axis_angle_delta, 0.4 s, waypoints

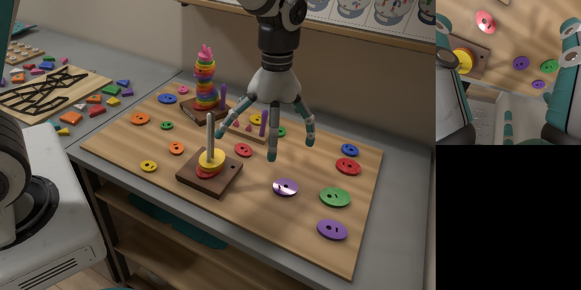R 554 -44 162, -3 -13 -99, -7 -99 13, 158, tips 0 -118 127, 110 -36 131, 50 68 146, -50 68 146, -110 -36 131. Base. Camera 157 -409 570, 44 62 -65, 83 -56 3

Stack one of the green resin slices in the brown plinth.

position: 11.5 -7.5 -8.7; rotation: 0.13 -0.07 -0.99 26.5; thumb: 0.0 0.0 0.0; index: 0.2 -0.1 -0.2; middle: 0.0 0.0 0.0; ring: 0.0 0.0 0.0; little: -0.2 -0.1 -0.2
